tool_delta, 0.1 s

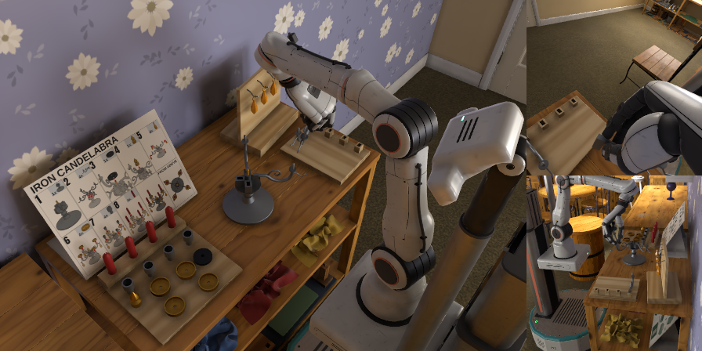R 155 917 1112, -6 95 30, 93 16 -33, 4, tips 21 54 176, 33 79 177, 9 79 178, -14 61 80, -31 60 72. Base. Camera 1154, 1 72 69, 100 -1 0

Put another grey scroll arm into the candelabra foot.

R449473484503496489496t503530487i498487494m499484492r500500500l501500500
